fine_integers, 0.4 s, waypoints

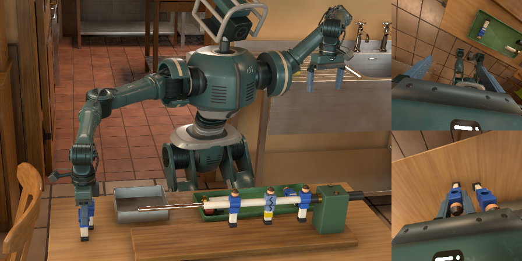R 432 -642 75, 0 0 -100, -97 23 -1, 24. L 345 234 372, 0 0 -100, 0 -100 0, 110. Base. Camera 1870 -972 984, -83 39 -39, 41 91 5
43164,-64217,7486,-19500,24611,-89,2440,34464,23443,37165,31412,21,14,11000,0,0,0

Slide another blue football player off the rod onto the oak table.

43164,-64220,7485,-19592,24545,-88,0,34501,23397,37170,31417,22,13,11000,-43,29,-2
